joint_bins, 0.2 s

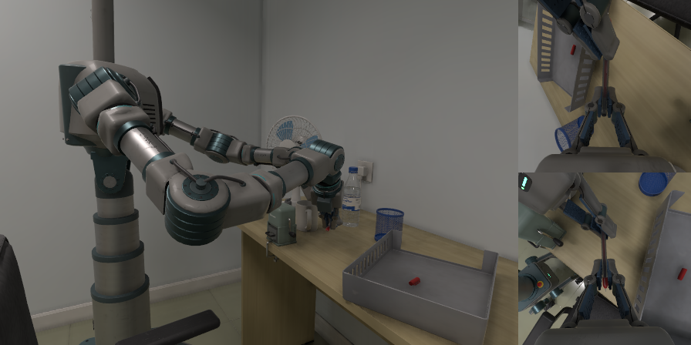R joints 40 49 -35 98 -108 73 -23, 555 -258 119, 33 43 -84, 79 -62 -1, 7. L joints 65 -6 -69 54 -117 52 -81, 604 -204 98, 27 -58 -77, -65 48 -59, 6. Torso joints 353. Base. Camera 161 -965 383, 27 95 -17, 96 -27 1

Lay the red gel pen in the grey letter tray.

128 128 128 128 128 128 128 1 128 128 128 128 128 128 128 116 128 128 128 128
